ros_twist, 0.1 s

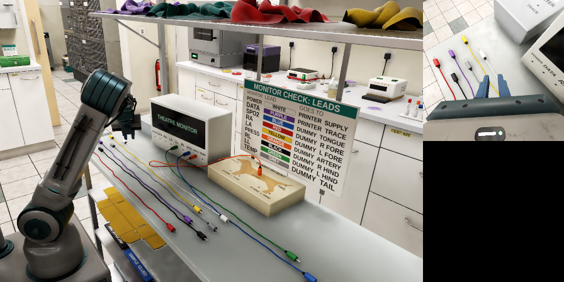R 450 329 931, 26 50 -83, 89 -46 0, 19. Base. Camera -20 -827 1437, 56 72 -40, 79 -61 1

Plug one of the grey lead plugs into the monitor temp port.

twist: {linear: {x: -0.071, y: 0.145, z: -0.029}, angular: {x: -0.01, y: 0.01, z: 0.74}}
gripper: {position: 0.019}
cmd_vel: {linear: {x: 0.000, y: 0.000}, angular: {z: 0.00}}
